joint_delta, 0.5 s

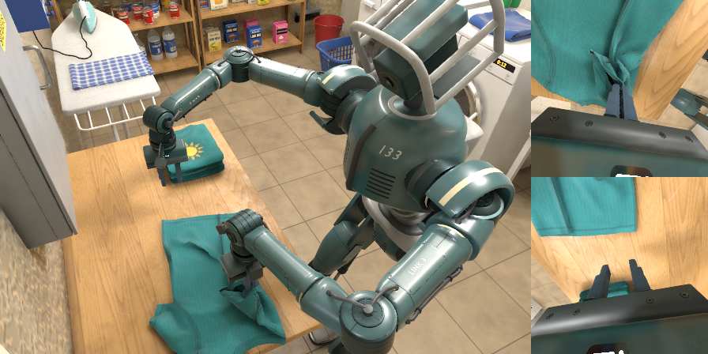R joints 97 57 -104 85 -85 82 -56, 509 -357 132, 1 1 -100, 99 -11 1, 35. L joints 83 20 -92 96 -95 86 -11, 430 31 90, -3 -1 -100, -100 -5 3, 3. Torso joints 382. Base. Camera 622 536 928, -31 -67 -68, -91 42 0

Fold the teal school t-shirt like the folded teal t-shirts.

L503510504568525514380502 B500500500
